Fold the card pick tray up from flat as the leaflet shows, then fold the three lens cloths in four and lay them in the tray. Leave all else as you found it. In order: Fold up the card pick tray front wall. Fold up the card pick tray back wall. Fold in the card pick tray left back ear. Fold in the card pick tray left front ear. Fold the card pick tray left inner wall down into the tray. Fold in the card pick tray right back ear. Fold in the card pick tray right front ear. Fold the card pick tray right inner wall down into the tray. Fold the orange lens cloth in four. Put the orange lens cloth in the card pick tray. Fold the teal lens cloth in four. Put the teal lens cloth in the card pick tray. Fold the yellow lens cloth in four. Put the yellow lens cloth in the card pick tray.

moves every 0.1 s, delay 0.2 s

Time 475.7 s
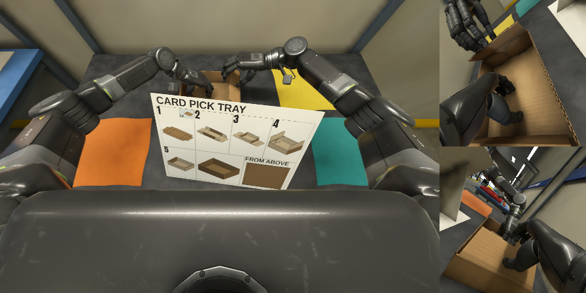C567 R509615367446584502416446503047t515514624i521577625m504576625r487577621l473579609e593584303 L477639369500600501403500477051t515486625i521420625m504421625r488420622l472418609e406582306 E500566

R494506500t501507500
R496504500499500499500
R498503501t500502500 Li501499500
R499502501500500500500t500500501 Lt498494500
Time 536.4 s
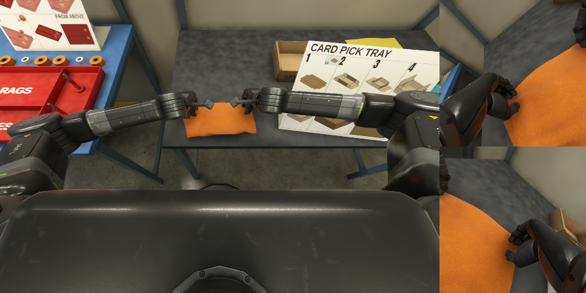C567 R525640353493600504489495599017t516533623i521564624m504566625r487564622l473566609e604574300 L472640350507600505500505400016t515466623i521434625m504436625r487434621l472432609e394587294 E500566

R500501499t499495502i500502501m500500501r500498500l500498500 L499503498t499512502
R500502499t499493503 Lm500499500
Rr500498500l500498500 L499503498t500510501
Rt499493502i500502500m500501501 Lm500501500
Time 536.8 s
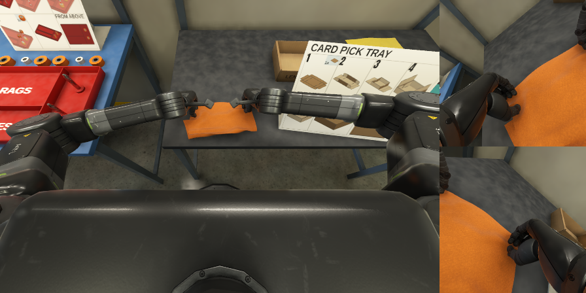C567 R525640353493600504489495599005t516541621i521560624m504562624r488561621l473563609e604574299 L472639350508600505500505400024t515471624i521434626m504432626r487433622l472432609e394586293 E500566

Ri500501501 Lt500497499i500503499m500502499r500504500l500504500
Rt499492502i500501501r500502500l500502500 L499502498t501481495i500509497m500505498r500506500l500505500
Rt499491503i500501501m500502501r500505500l500505500 Lt500498500i500502500m500503500r500502500l500501500
Ri500501500r500505500l500506500 L500501500t500497500i500501500m500501500r500502500l500501500
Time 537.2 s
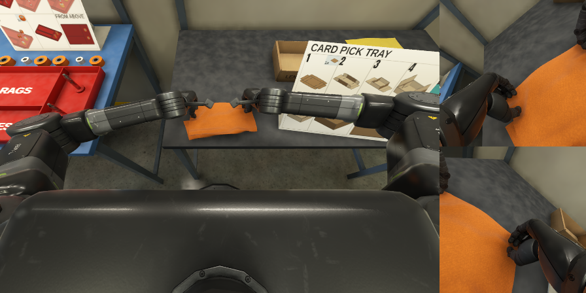C567 R525640353493600504489495599009t516539622i521563624m504562624r488559621l473561609e604574299 L472639350508600505500505400027t515475624i521434625m504433626r487434622l472432609e394586294 E500566

R500503498t499490503i500501500m500502501r500504500 L500501500t501487496i500507498m500505499r500503500l500503500
Rt500489503m500502501 Lt503474488i500516494m500508497r500504500
Rt500488502m500501500 L500502499t502480492i500511496m500507498r500504500l500504500
Rt500487502 Lt501494498i500505499m500503500r500503500l500503500
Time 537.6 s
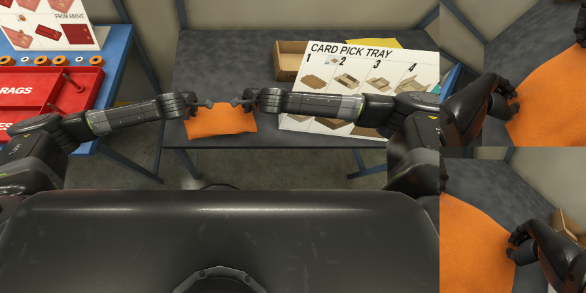C567 R525640353493600505489495599012t515536623i521564625m504564625r487564621l473567609e604574299 L472640350507600505500505400011t515464622i521440624m504437624r487438622l472436609e394587293 E500566

R501503498t499487502 Lt500499500i499503500m500501501
L500502499t500502501i499502500m500500501r500502500l501502500
R501503498t499490502 Lt499503502i500501500r500502500l501502500
Rt499491502 Lt499505502i500500501r500502500
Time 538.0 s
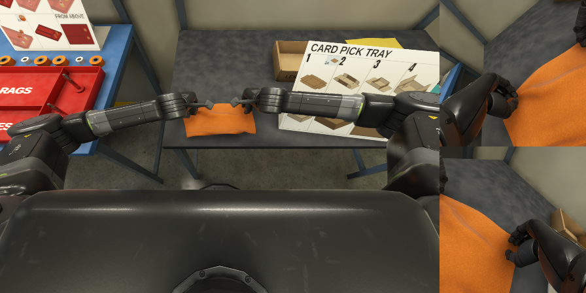C567 R525640353493600504489495599018t516531623i521564625m504564625r487565621l473567609e604574299 L472640350507600505500505400001t516457620i521443624m504441623r487442622l472440609e394587293 E500566

Rt500497501r500497500l500497500 Lr500501500l500501500
Rt501510498i500495499m500498500r500494500l500494500 Lt499506502i500498501m500498502r500497500l500497500
R501503498t500502500i500498500r500498500l500498500 Lt499508502i500495501m500497502r500494500l500494500
Rt500508498i500497499r500497500l500497500 Lt499508502m500496502r500493500l500493500
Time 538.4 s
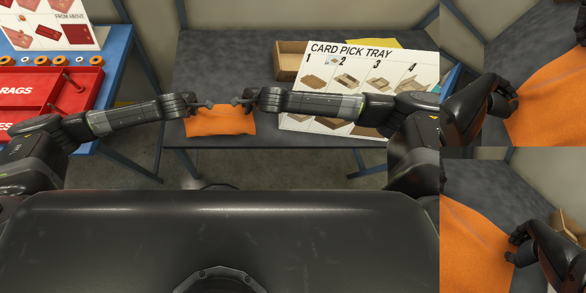C567 R525639354493600504489495599021t515528624i521564625m504564625r487565621l473567609e604574300 L472640350507600505500505400003t516460622i521443624m504441623r487444622l473442609e394587293 E500566

Rt501517494i499491497m500495498r500497500l500497500 Lt499508502i500495500
Rt502521492i499489496m500494498 L500502500t500508502i500496500m500496501
R500501500t503526488i499486495m501492497 Lt500501501i500502500m500499501r500505500l500506500
R499501499t503523488i500486494m501493497r500498500l500498500 Lt501493498i500507499m500502500r500507500l500507500
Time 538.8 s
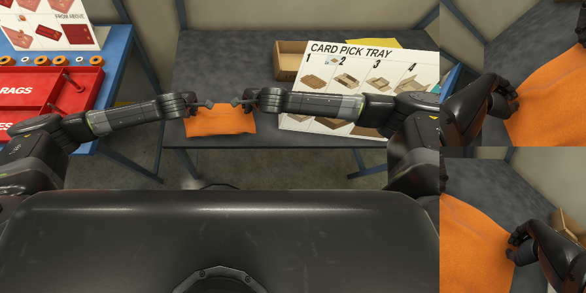C567 R525640353493600504489495599007t516538622i521559624m504562625r487560622l473562609e604574299 L472640350507600505500505400009t515463623i521439625m504440624r487438622l473435610e394587293 E500566

Rt503519491i500486495m500495498 Lt502482493i500513496m500505498
R500502499t502510495i500489496m500496499r500497500l500497500 Lt503477490i499514495m500507497
R500501500t499481507i500505502m499506503r500504500l500504500 Lt501486494i499508497m500504499
Ri499506502m500507504r500506500 Lt501489496i499507498m500502500
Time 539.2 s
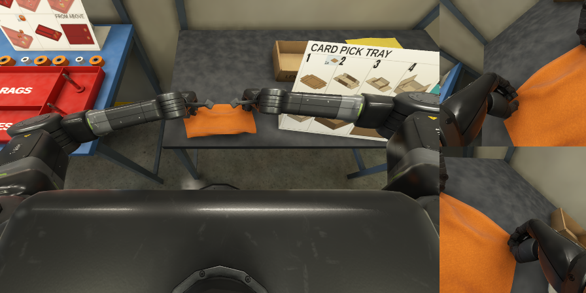C567 R525640353493600504489495599000t516552617i521555623m505555622r487557622l473559609e604574299 L472640350507600505500505400001t516458621i521444624m504441624r487443622l472441610e394587293 E500566

R500499499i499507502m500508504r500505500 L500499500t501490497m500502500r500501500l500501500
Rt500491503i499507502m500507504 Lt501490496m500503499l500502500
Rt500492503i500501501m500506503 L500500500t501489496i500509497m500504499r500502500
Rt500493502i500498499m499506502
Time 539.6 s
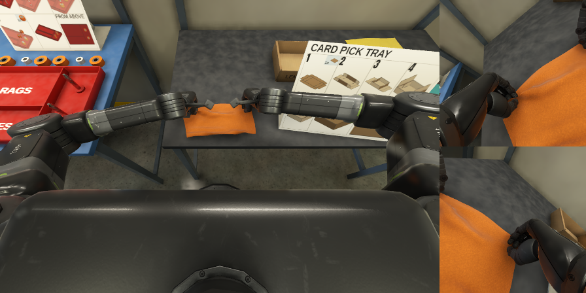C567 R525640353493600504489495599006t515539622i521561625m504558624r487561622l473563609e604574299 L472640350507600505500505400000t516457621i520443625m504442624r487444622l472442610e394587294 E500566

Rt500492502i501497499
R500502499 Lt500493498i500507498m501502500l500501500
Rt500492502 Lt500497499i500505499m501501500
Lt499500500i500503499r500501500
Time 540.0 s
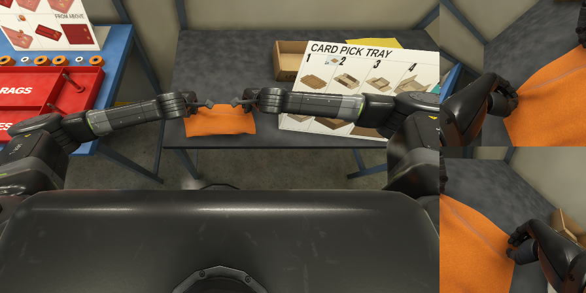C567 R525640353493600504489495599010t515536624i521560625m504562626r487561622l473563609e604574299 L472640350507600505500505400000t516457622i521443625m504443624r487446621l472444610e394587293 E500566

Rt500492502m500502501 Lt499501500m500501500l500501500
Lt499502501i500502500m500500501
Rm501500500 Lt500499500i500502499
Rt501493501 Lt501487495i500509497m500503499
Rm500499500 Lt503473486i499516493m500508497
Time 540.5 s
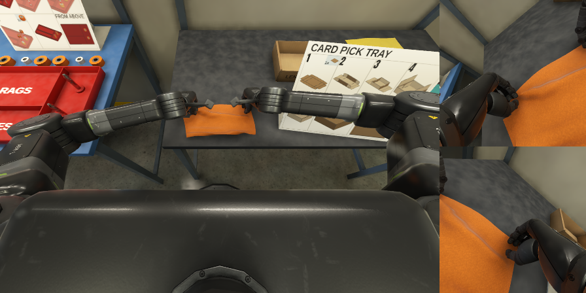C567 R525639353493600504489495599013t515533625i521560625m504563626r487561622l473563609e604574299 L472640350507600505500505400001t516459623i521444625m504443624r487447621l472445610e394587293 E500566

Rm500498499 Lt505466479i499520490m500510495
Rm500497499 Li498521490
Rt500495501 Lt505466480r500501500l500501500
hold
Rt500496501 Lm501508497r500501500
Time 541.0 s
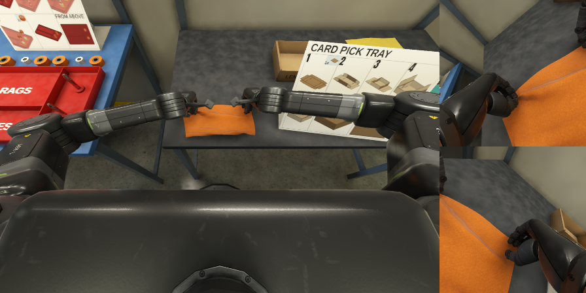C567 R525639353493600504489495599014t515532625i521560625m504561625r487561622l473563609e604574299 L472640350507600505500505400000t516457622i521443625m504446623r487447621l472445610e394587293 E500566

Lt504467480i496523490m501508497r500501500l500501500
hold
Rt500496501 Lm501508496r500501500
Rt500497501 Lt504467480i496524489m501509496r500501500l500501500
Lr500501500
hold
Lt505467480i498525488r500501500
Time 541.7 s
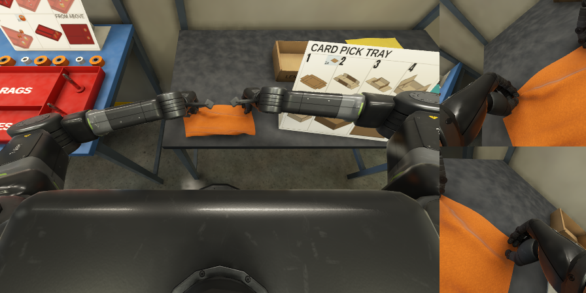C567 R525639353493600504489495599013t515532625i521560625m504560625r487561622l473563609e604574299 L472640350507600505500505400000t517455622i523443626m504447623r487449621l472447610e394587293 E500566

Rt499497501
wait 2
Ll501501500
hold
Rt500497500
hold
R501502499t500496500i500501500m500501500l500501500
R501497499500501499500
R501493501500502498500t500494500i500503500m500504500r500503500l500503500
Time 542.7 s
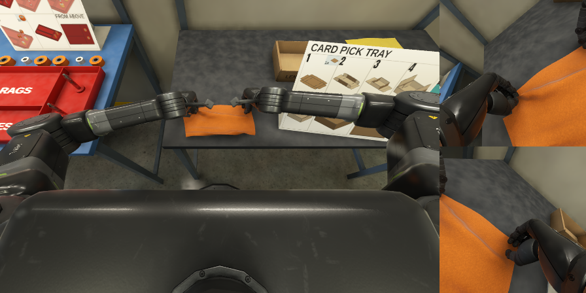C567 R525639353493600504489495599012t515533624i521560625m504560625r487561622l473563609e604574300 L472640350507600505500505400000t517455622i523442626m505447624r487450621l473449610e394587294 E500566

R499493508t499488500i500508500m500509500r500509500l500508500
R499496514t500487500i500513500m500513500r500511500l500513500
R499501512t500491500i500512500m500511500r500511500l500511500
R500503506t500496500
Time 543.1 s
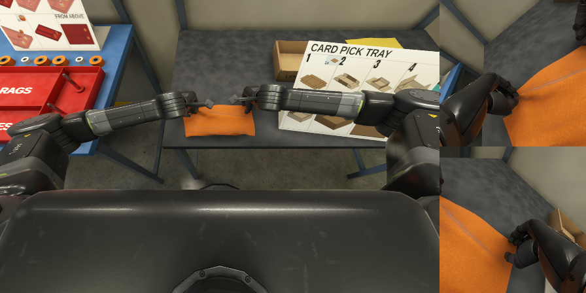C567 R525638355495600504491495599027t515524624i521566625m504567625r487567622l473569609e603574300 L472640350507600505500505400000t517455622i523442626m505447624r487450621l473449610e394587293 E500566

R500503501
hold
Rt500501500
hold
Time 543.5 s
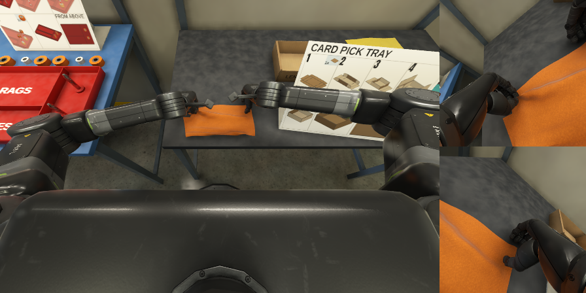C567 R525639357495600504491495599043t515518624i521576625m504575625r487575622l473577609e602574301 L472640350507600505500505400000t517455622i523442626m505447624r487450621l473449610e394587293 E500566

hold
R500497498499500500500t500498500i500502500m500502500r500502500l499502500
R500495496t501497500m500503500r500503500l499503500
R499495492t500494500i500505500m500505500r500505500l500506500
R499497488r500504500
R499500490t500497500
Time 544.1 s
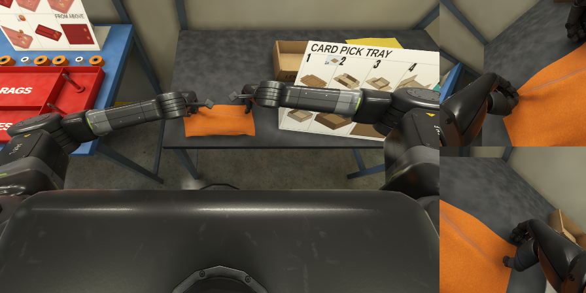C567 R525638356495600503491496600046t515516624i521577625m504578625r487578622l472580609e602574301 L472640350507600505500505400000t517455622i523442626m505447624r487450621l473449610e394587293 E500566

R500503495
hold
hold
hold
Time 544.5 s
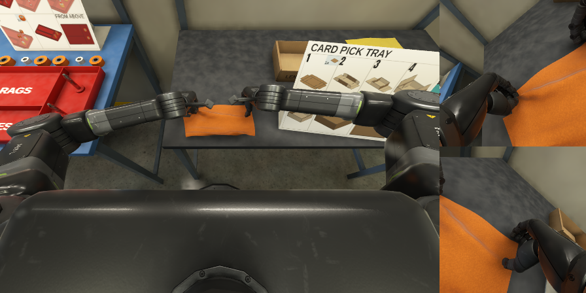C567 R525639354495600503491496600053t515513624i521581625m504581625r487581622l473584609e603574300 L472640350507600505500505400000t517455622i523442626m505447624r487450621l473449610e394587293 E500566

hold
R500501500
R500502500
R500504499
R500504499
R500504499
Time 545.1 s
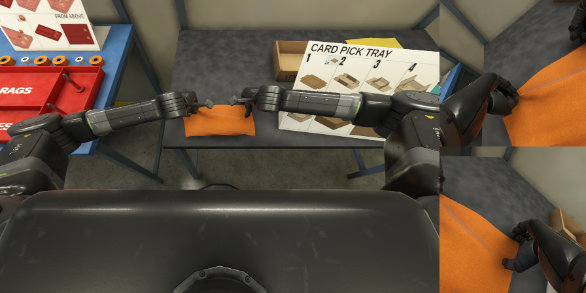C567 R525639354494600503491496600053t515512624i521581625m504581625r487581622l473584609e603575300 L472640350507600505500505400000t517455622i523442626m505447624r487450621l473449610e394587293 E500566

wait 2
Rt501504500i500497500m500497500r500497500l500498500
R500503499t501506500i500495500m500495500r500495500l500496500
Rm500495500r500495500l500496500
Ri500495500m500495500r500495500l500496500
Rt500505500i500495500m500495500r500495500l500496500
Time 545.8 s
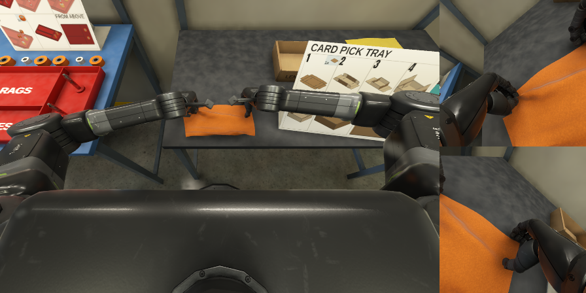C567 R525639354494600503491497600050t514513624i521578625m504578625r487578622l473582609e603575300 L472640350507600505500505400000t517455622i523442626m505447624r487450621l473449610e394587294 E500566

Rm500495500r500495500l500496500
R501503500i500496500m500495500r500495500l499496500
Rt500505500i500496500m500495500r500495500l499496500
Ri500496500m500495500r500495500l500495500
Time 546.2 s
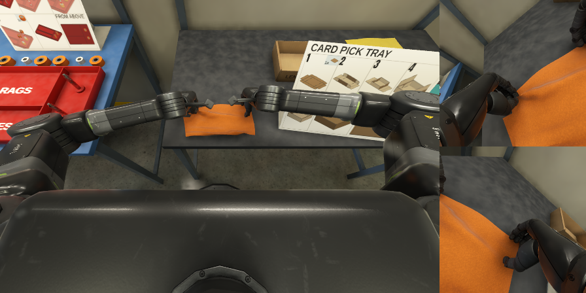C567 R525639354494600503491497600040t515517624i521572625m504572625r487572622l473577609e603575300 L472640350507600505500505400000t517455622i523442626m505447624r487450621l473449610e394587294 E500566

Rt501505500i500496500m500495500r500495500l500495500
Rt501505500i500496500m500495500r500495500l500495500
Rt500505500i500496500m500495500r500495500l500495500
Rt500505500i500496500m500495500r500495500l500495500
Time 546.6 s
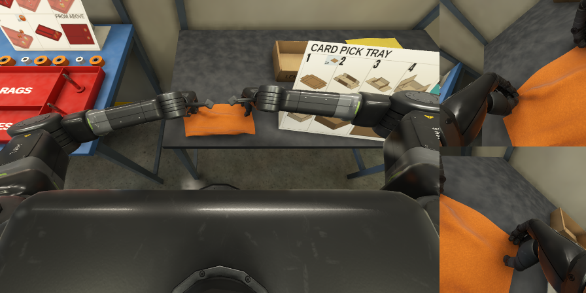C567 R525639354494600503491497600032t515519624i521568625m504566625r487566622l473571609e603575300 L472640350507600505500505400000t517455622i523442626m505447624r487450621l473449610e394587294 E500566

Rt500505500i500496500m500495500r500495500l500495500
Rt500506500i500496500m500495500r500495500l500495500
Rt500506500i500495500m500495500r500495500l500495500
Rt500506500i500495500m500495500r500495500l500494500
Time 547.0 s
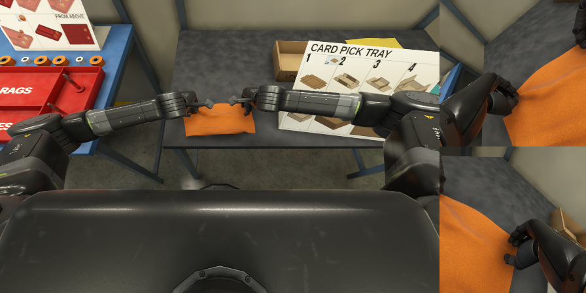C567 R525639354494600503491497600023t515523624i521563625m504559625r487560622l472565609e603575300 L472640350507600505500505400000t517455622i523442626m505447624r487450621l473449610e394587294 E500566

Rt500506500i500495500m500495500r500495500l500495500
Rt500506500i500495500m500494500r500495500l500494500
Rt500506500i500495500m500494500r500494500l500494500
Rt500507500i500495500m500494500r500495500l500494500
